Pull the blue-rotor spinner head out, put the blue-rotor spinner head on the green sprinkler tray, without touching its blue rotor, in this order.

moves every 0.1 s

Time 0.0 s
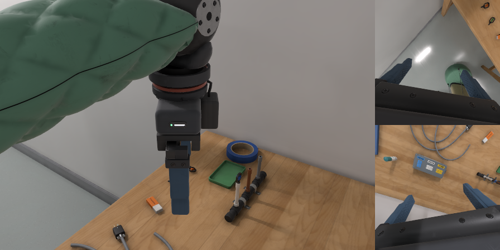C529 R493567334500600500503500600110e400529248 L438580509500600500497500400110e318507549

R498499499500500500460 L498498499
R500502505500501498460 L498498499
R503507515499503496460
R506514528498505493500
R508520539497507490460
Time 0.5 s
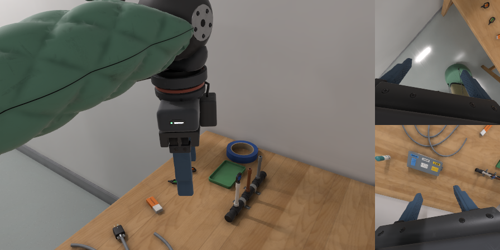C529 R495572343507600497509502600060e402529252 L438580509500600500497500400110e318507549

R509523545496508488476
R510523546496509487500 L498498499
R511523545496509488500
R510522544497508488500
R510524545497508487500
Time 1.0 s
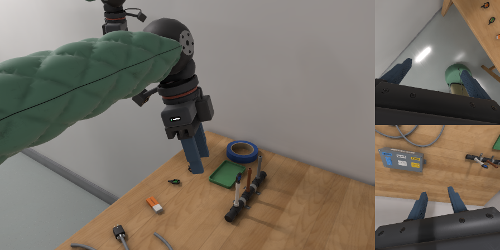C529 R501584366526596488524506597046e409531270 L438580509500600500497500400110e318507549

R511523543497508487500
R511524544496508487500
R511524544496508488500e510510559 L499498499
R511525545496509488500
R512524542497509487500
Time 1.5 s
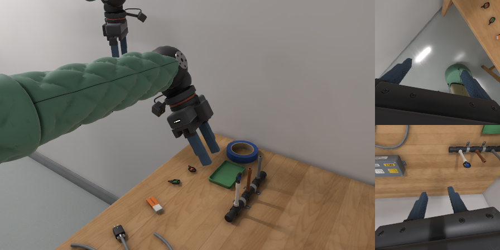C529 R508598390543587476540506591046e415534297 L438580510500600500497500400110e318506549

R511525542497508487500
R512526542496508487500
R514529540496508487500
R515531537496508487500
R513527526497506491500
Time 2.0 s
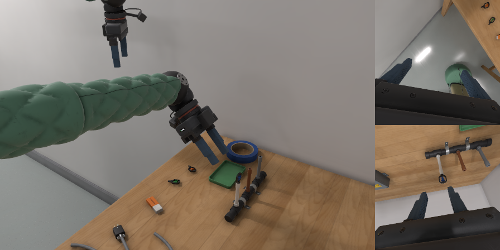C529 R517616414557572461556501583046e415545329 L438580510500600500497500400110e318506549

R510518512
R506509501
R501502497501500499500
R499499498 L498497498
hold
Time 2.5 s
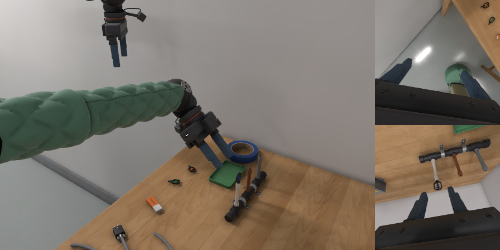C529 R519620415558571460557500582046e414550336 L438579509500600500497500400110e318506549

L499499500
hold
hold
R498497497
hold
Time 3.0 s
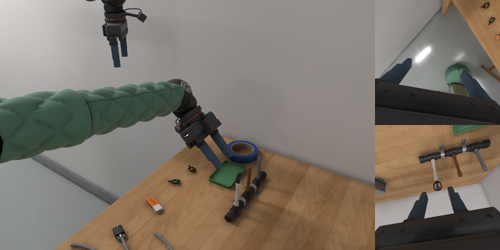C529 R519620415558571460557500582046e414550336 L438580509500600500497500400110e318506549

R498497498
hold
hold
R503504496
R507509493
R511514490
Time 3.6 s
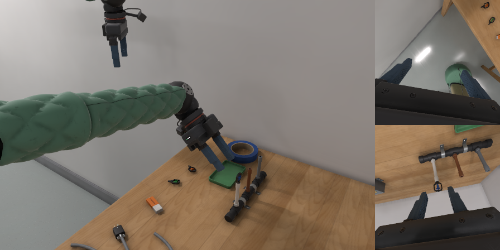C529 R521622414558571460557500582046e414552336 L438580510500600500497500400110e318506549

R513515489
R512514489
R509512491
R506507494
R503503496
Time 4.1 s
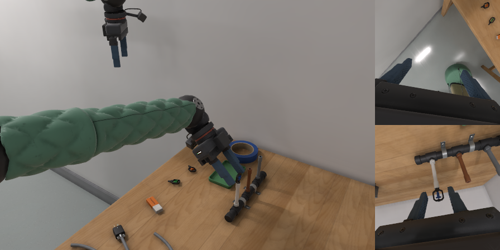C529 R527629410558571460557500582046e414558337 L438580509500600500497500400110e318506549

R500501498500500500500
hold
hold
hold
R499498498500500500460
R499497497500500500460
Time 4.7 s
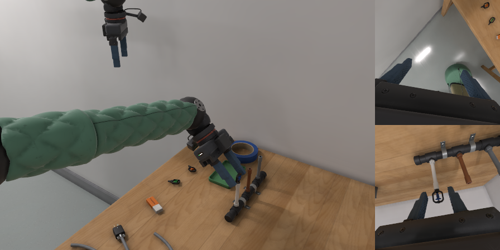C529 R528630409558571460557500582046e414558338 L438580509500600500497500400110e318506549

R499498498500500500460
R499498498500500500473
hold
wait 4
R498496498
R498493498
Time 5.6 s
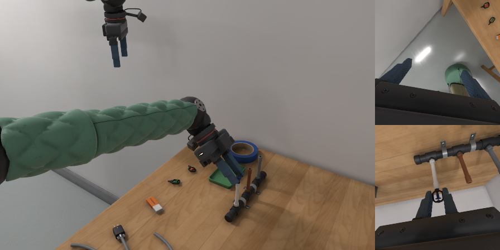C529 R528630409558571460557500582023e414558338 L438580509500600500497500400110e318506549

R498490498
R498485498
R498481498
R498481498
R499487499
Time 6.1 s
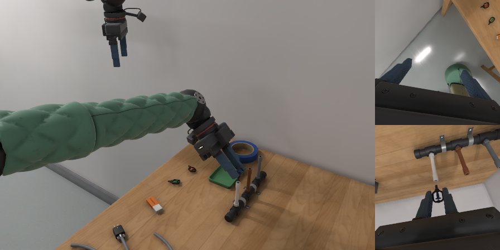C529 R528624409558571460557500582023e414554336 L438579509500600500497500400110e317506549

R500491499
hold
R499497499
hold
R497497499
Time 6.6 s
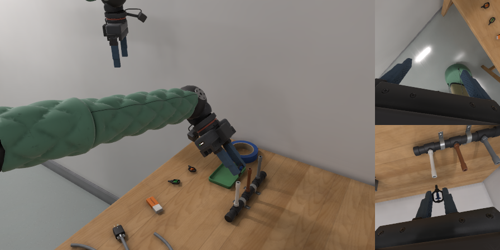C529 R528622409558571460557500582023e414554337 L438580509500600500497500400110e318506549

hold
R498498502503502499500
R498498506507504498500
R497499510511507497500
R496499513514509496500
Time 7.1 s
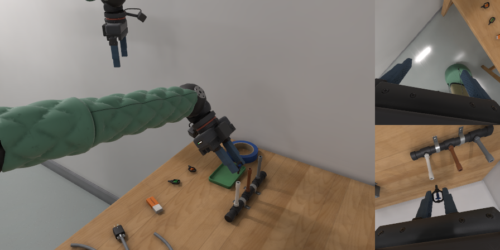C529 R528622411558572462560494580023e414554337 L438580509500600500497500400110e318506549

R496500515515509496500
R496500515515510497500
R496501514515510498500
R496502514515510497500
R497502513515510497500
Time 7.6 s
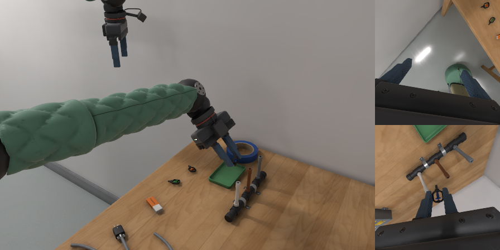C529 R527623421556578473574468560023e414557339 L438580509500600500497500400110e318506549

R497503514515511498500
R497504513515511499500
R496504513514511499500
R496504512514511499500
R496505513515511500500
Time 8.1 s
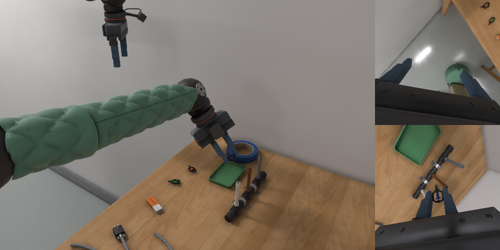C529 R526626428554583482582454535023e413562341 L438580509500600500497500400110e318506549

R496505512515511500500
R496506512514512500500
R497507512514512501500
R496507511514512501500
R496507510514512501500
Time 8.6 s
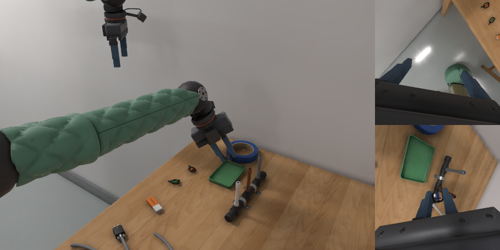C529 R525631436550587495587450500023e412567344 L438580509500600500497500400110e318506549

R497507509514512502500
R497509509514512503500
R497509509513512503500
R496509509513512503500
R496510508514512503500
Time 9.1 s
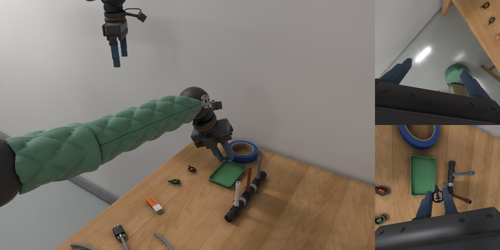C529 R524636441545589505585458468023e411572346 L438580509500600500497500400110e318506549

R497511506513512503500
R497510505513513504500
R496511505513513505500
R497512504513513505500
R497512503512512505500
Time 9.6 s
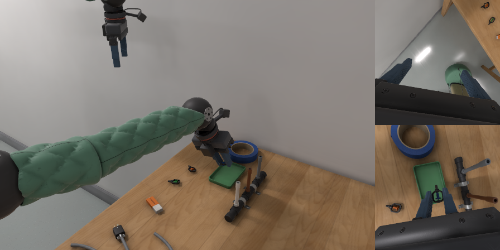C529 R524644445541590517577476441023e410579346 L438580509500600500497500400110e318506549

R497512502512512506500
R497512501512512506500
R497511500511512506500
R497508498508509504500
R497503498506505503500
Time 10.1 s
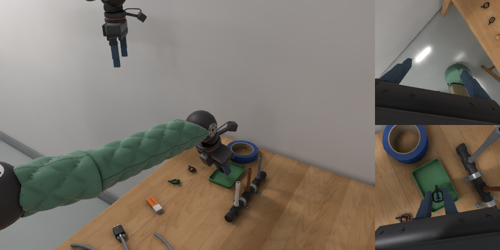C529 R524651446536589526564497423023e409585346 L438580509500600500497500400110e318506549

R498499498
R497498498501501500500
hold
hold
R498497498
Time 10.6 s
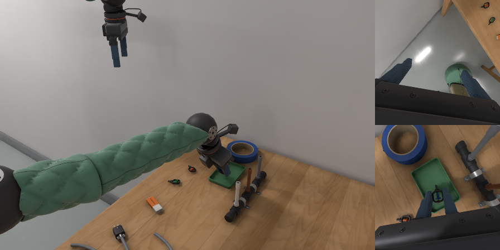C529 R524652446536589528562500422023e409586346 L438580509500600500497500400110e318506549

hold
R498498498
R498500499500500500500
R498502499
R498502499
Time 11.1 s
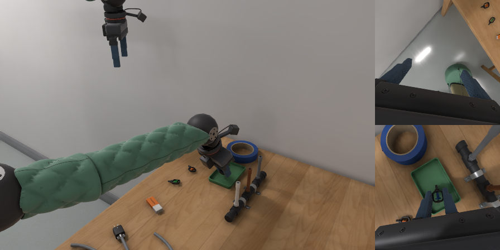C529 R524653447535589528562500422023e409586348 L438580509500600500497500400110e318506549

R499502497
R499501497
R498501498
R497501498
R496501498
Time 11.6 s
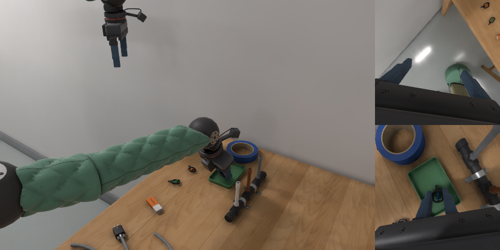C529 R525656447535589528562500422023e408587350 L438580509500600500497500400110e318506549

R496500498
hold
R496496497
hold
hold
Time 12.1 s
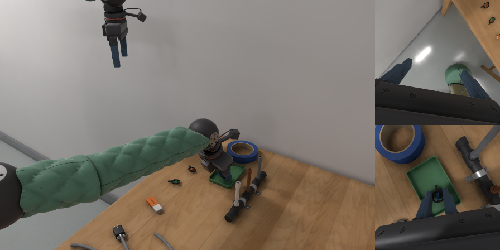C529 R525656446536589528562500422023e408587350 L438580509500600500497500400110e318506549

hold
hold
hold
R496497498500500500514
hold
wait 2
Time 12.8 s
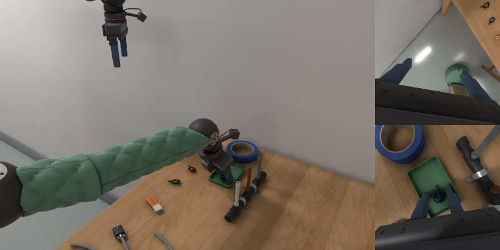C529 R525656447535589528562500422037e407587351 L438580509500600500497500400110e318506549

R497496497
R497491497
R496483497
R495470496
R494457495
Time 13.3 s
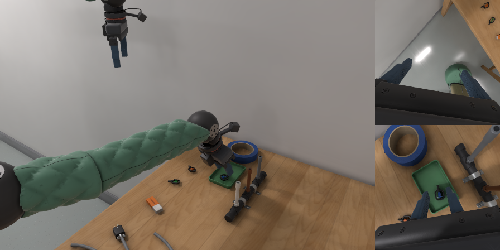C529 R524648446535589528562500422037e409585347 L438580509500600500497500400110e318506549

R493450493
R491450493
R491457494
R493468495
R495481497
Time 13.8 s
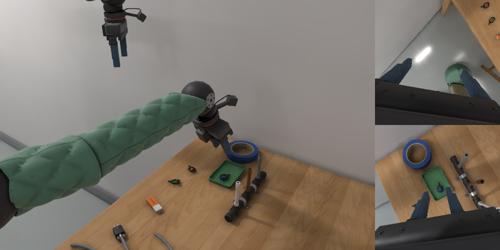C529 R521627444536589528562499422037e414574335 L438580509500600500497500400110e318506549

hold
hold
hold
hold
R498497498
hold
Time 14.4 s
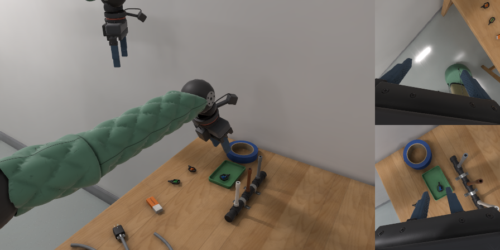C529 R521627443535589528562500422037e414574334 L438580509500600500497500400110e318506549

R498496498
hold
R498497499
hold
hold
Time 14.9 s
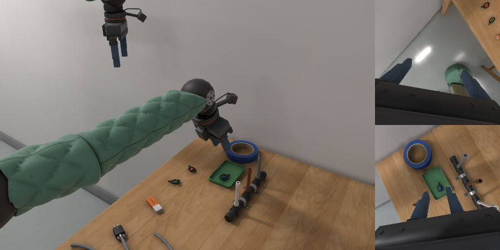C529 R521626443535589528562500422037e414573334 L438580509500600500497500400110e318506549

hold
hold
hold
hold
hold
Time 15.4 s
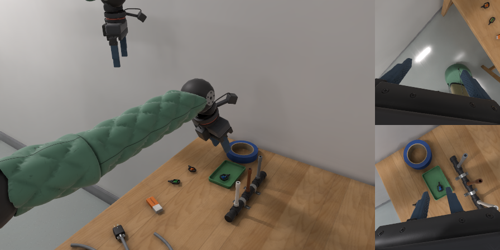C529 R521626443535589528562500422037e414573334 L438580509500600500497500400110e318506549

done
